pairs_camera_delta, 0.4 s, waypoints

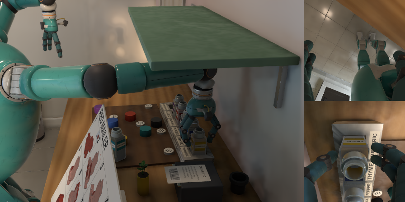R 147 121 1063, -2 91 40, -98 6 -19, 54, tips 0 -36 146, 12 35 147, -12 35 147. L -446 -228 1533, 0 92 40, 60 32 -73, 126, tips 0 75 145, 12 -74 147, -12 -74 147. Base. Camera 617, 0 -92 -40

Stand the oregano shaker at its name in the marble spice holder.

R: position x=+5 y=+1 z=-26 grip=+2 thumb thumb_x=+0 thumb_y=-1 thumb_z=+0 index index_x=+0 index_y=+1 index_z=+0 middle middle_x=+0 middle_y=+1 middle_z=+0 | L: position x=+0 y=+0 z=+0 | base forward=+0 left=+0 turn_left=+0.0
